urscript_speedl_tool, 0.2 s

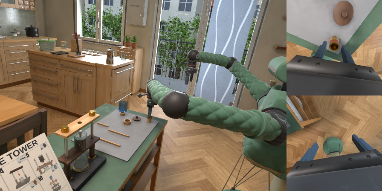R 406 400 1496, 0 100 0, 51 0 86, 110. L 103 587 1227, 0 100 0, 14 0 99, 48. Base. Camera 660, 3 35 94, 100 -10 0

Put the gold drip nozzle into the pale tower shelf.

speedl(in_tool([0.000, 0.000, 0.000, 0.00, 0.00, 0.00]), a=5) # right
rq_move(0) # right
speedl(in_tool([-0.002, 0.001, 0.055, 0.00, 0.00, 0.00]), a=5) # left
rq_move(145) # left
set_base([0.000, 0.000, 0.00])
